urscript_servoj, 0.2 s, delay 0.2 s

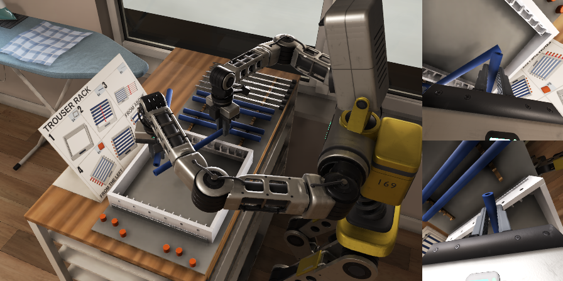R joints 95 22 -87 91 96 -94 5, 447 -50 105, -2 2 -100, -90 43 3, 19. L joints 99 29 -87 67 94 -94 -31, 568 170 154, 9 -8 -99, 94 34 6, 19. Torso joints 381. Base. Camera 67 906 1063, 29 -65 -70, -92 -39 -2
servoj([1.6504, 0.3839, -1.5163, 1.5913, 1.6738, -1.6459, 0.0912]) # right
rq_move(212) # right
servoj([1.7296, 0.5054, -1.5102, 1.1749, 1.6487, -1.6327, -0.5467]) # left
rq_move(212) # left
set_torso([0.381])
set_base([0.000, 0.000, 0.0000])

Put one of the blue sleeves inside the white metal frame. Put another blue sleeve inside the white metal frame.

servoj([1.6588, 0.1960, -1.5391, 1.3755, 1.6555, -1.6274, -0.3174]) # right
rq_move(255) # right
servoj([1.6700, 0.4885, -1.5448, 0.8783, 1.5895, -1.5235, -1.1381]) # left
rq_move(255) # left
set_base([0.000, 0.000, 0.0001])
